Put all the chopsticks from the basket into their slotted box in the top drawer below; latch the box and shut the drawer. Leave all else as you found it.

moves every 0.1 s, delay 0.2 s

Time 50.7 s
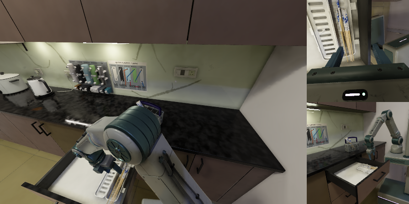C533 R448657312534594493592465480071e490546289

R494530467484505508491
R493535472485505507500
R494536478487505507496
R496529484490504505500
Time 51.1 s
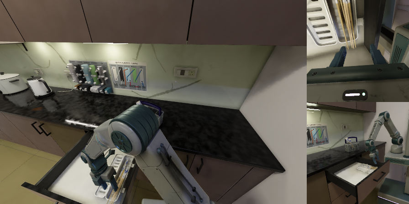C533 R445670298522592469594471480058e488551297

R497520489494502503500
R498510495497501502500
hold
hold
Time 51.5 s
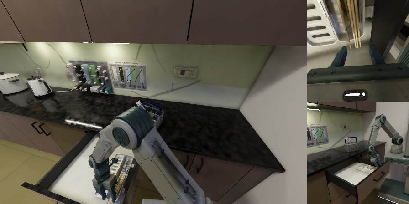C533 R444679293516590459594474480054e486556302

hold
R500504496500500500497
R500509491
R499514489500500500496
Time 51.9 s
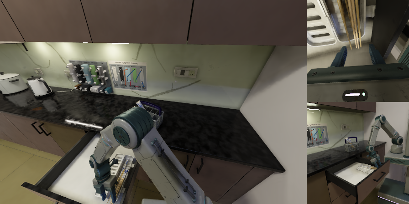C533 R444679293515590459595474480053e486557303

R499516490
R500514493
R500511496
R500506499
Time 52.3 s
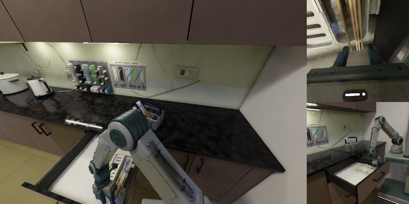C533 R443685289515590458595474480047e483559303

hold
hold
R500500500500500500460
R500500500500500500460
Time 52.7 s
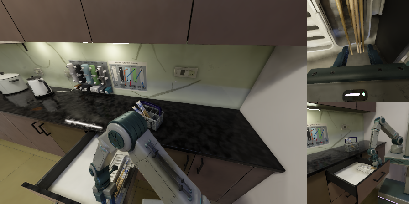C533 R443687288515590458595474480047e481561304

R500500500500500500461
hold
hold
hold
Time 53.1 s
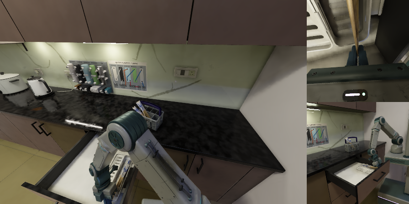C533 R443687288515590458595474480004e481561304

hold
hold
hold
hold
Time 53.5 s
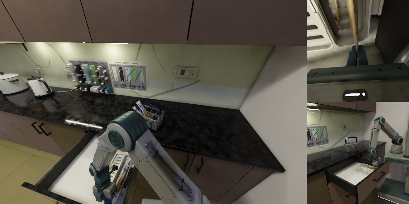C533 R443687288515590458594474480004e481561304

R500496501498501500500
R500491502496502501500
R500487504494502501500
R501488505494501501500
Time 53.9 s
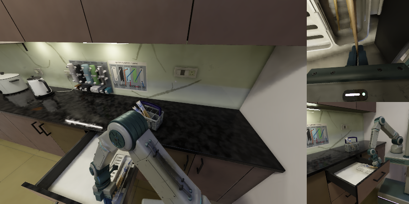C533 R443685289514589456594474479003e483561305

R502492510
R504496515499501500500
R504499517
R504501517
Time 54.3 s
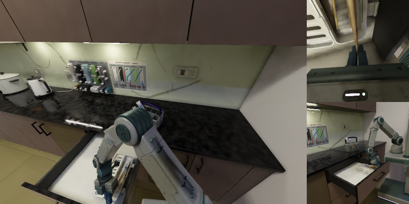C533 R444682293513586451594474479003e486560308

R503505513502499500500
R502509509504499499500
R500511504506498499500
R499512501506498499500
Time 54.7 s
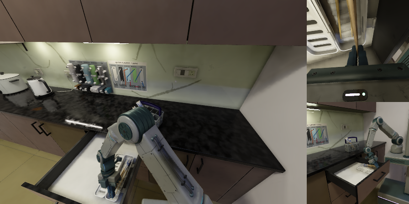C533 R445683298513587452594474479003e487561310

R500511499506498499500
R500510499505499499515
R500505500
hold
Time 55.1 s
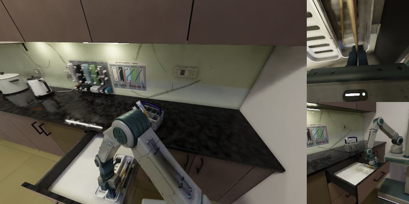C533 R445688298516590460594474479004e483562308

hold
hold
hold
hold
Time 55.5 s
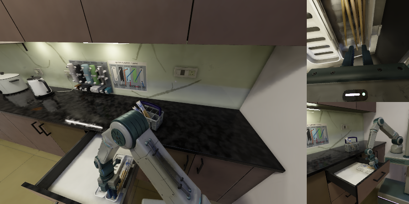C533 R445689299516591461594474479018e482563307

R500491501
R501481502500500499503
R501468505501499499500
R502460509504499498505
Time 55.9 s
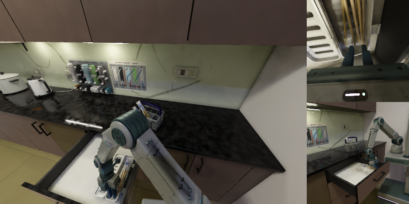C533 R445686299516591461594474479018e483562306

R504461519509497496500
R506467527513495493503
R506473532515495492500
R506475533516495492504
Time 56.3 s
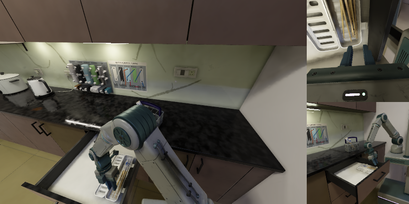C533 R446671305521593470594472479028e488553300

R506476534516494491500
R506476534516494491504
R506476534516494492500
R506475533517494492503
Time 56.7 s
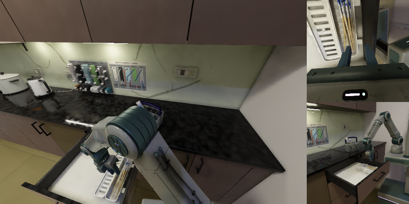C533 R449660319534594494591465479036e488549292

R506475533517494491500
R506475532516494491504
R506474533516495492500
R506474533517495492504
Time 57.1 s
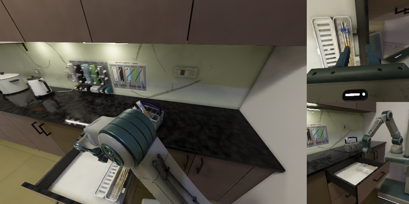C533 R451649333545588519589460478043e487547287

R505474533517494491500
R505474533516494491503
R505473532516494492500
R505473532516494492504
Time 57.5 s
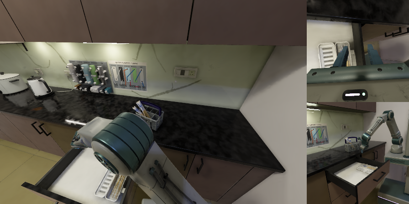C533 R454638346552574542585455474050e486547283

R504472532517494492500
R504473532517494491503
R505473532516494491500
R507475533516495492500
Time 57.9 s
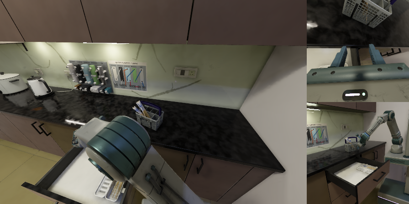C533 R455626360555556562582451470057e484547281

R511479534516495492500
R514484535516494492500
R517489534515494492500
R518493532514495493500
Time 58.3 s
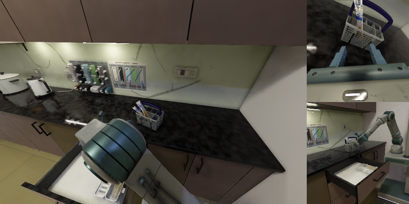C533 R459617374556533576578449464057e482549281

R514497524510497495500
R509498516506498497500
R505499507503499499500
hold
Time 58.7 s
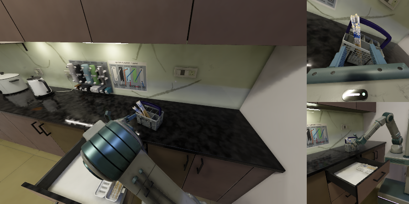C533 R466614386553513584576449460057e479553284

hold
hold
R503501507500500499495
R507503516500500498489
R511504523500500498500
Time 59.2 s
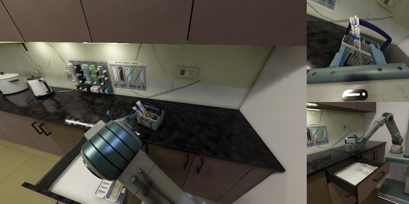C533 R466614387553512584576449460057e478553284

R514503525499500498500
R514501526
R514500526500500500500
R512500521
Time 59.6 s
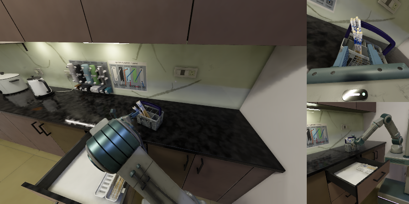C533 R470615395553511584574447460046e478555289

R508500515500500500460
R504499508500500500460
R501499503500500501460
R500499501501500501482
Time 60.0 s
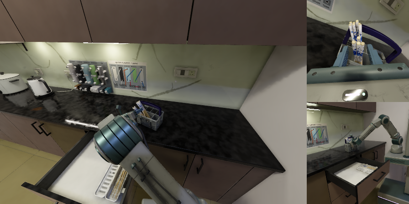C533 R475615405553511584574446460032e478557294

R500499500501500501500
hold
hold
hold
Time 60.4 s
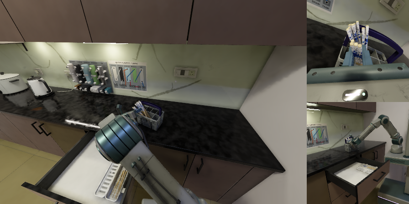C533 R475615405553511584575448459017e479557294

R500500500500500500510
R500500500500500500508
R500500500500500501500
hold
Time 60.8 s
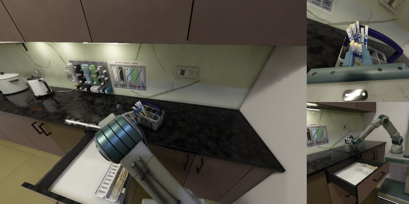C533 R475615405553511584575448459026e479557294

hold
R501500500500500500476
hold
hold
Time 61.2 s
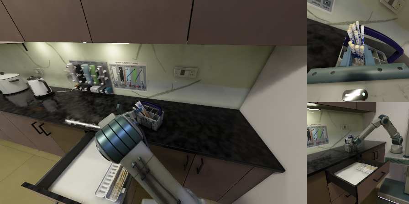C533 R475615405553512584576448459024e479557294

hold
hold
hold
hold
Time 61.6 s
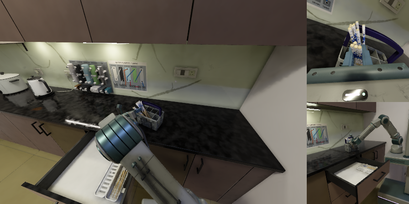C533 R475615405553512584575448459017e479557294

hold
hold
hold
hold
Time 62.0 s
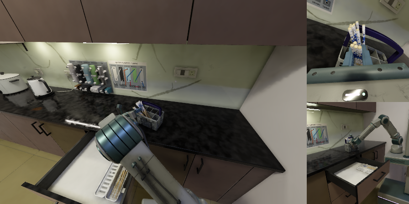C533 R475615405553512584575448459017e479557294

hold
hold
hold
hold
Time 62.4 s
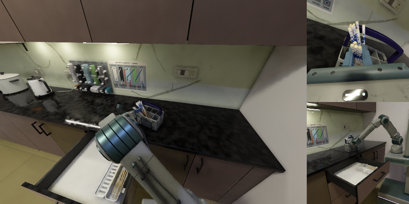C533 R475615405553512584575448459017e479557294

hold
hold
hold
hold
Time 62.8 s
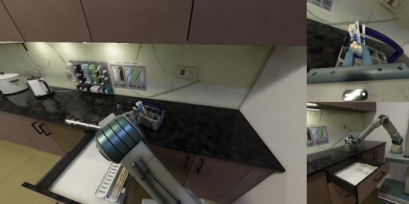C533 R475615405553512584575448459016e479557294

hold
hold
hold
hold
